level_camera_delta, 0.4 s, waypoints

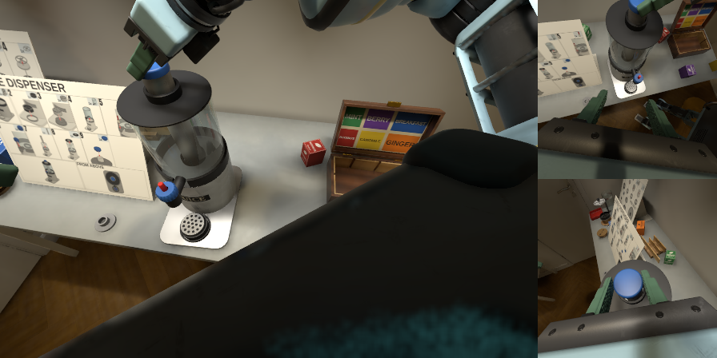R -175 161 317, -73 63 24, 32 1 95, 48. L -287 161 134, 31 84 45, 83 0 -56, 68. Base. Camera 543, 0 83 55, 100 0 0

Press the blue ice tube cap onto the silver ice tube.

R499514501501500500490 L500500500500500500500 B500500500
